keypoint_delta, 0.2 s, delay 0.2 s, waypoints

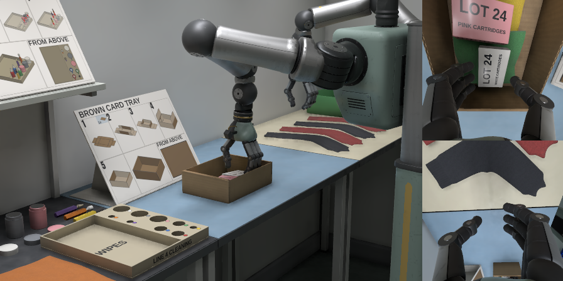R 325 481 2422, -1 100 0, 82 1 -57, 39, tips 0 -29 145, 23 27 147, 0 28 147, -23 28 147. L 81 591 1981, -7 100 -2, -80 -5 60, 65, tips 0 42 145, 23 -42 147, 0 -41 147, -23 -41 146. Base. Camera 646, 0 25 97, 100 1 0

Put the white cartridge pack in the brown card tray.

R501500500494500503502501497t500498500i500502500m500502500r500502500 L499487500497500502504499496t500500500i500501500m500500500r500500500 B500500500
